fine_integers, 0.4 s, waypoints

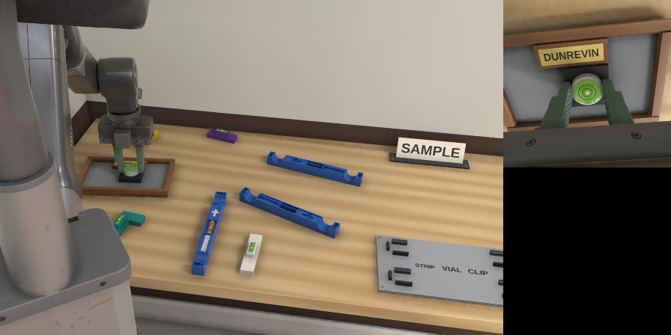R 497 -254 38, 0 0 -100, -50 -86 0, 34. Camera -533 10 760, 71 -40 -57, -48 -88 2
49692,-25414,3760,-30322,8206,70,3416

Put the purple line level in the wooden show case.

49715,-25425,4116,-30335,8208,32,4916
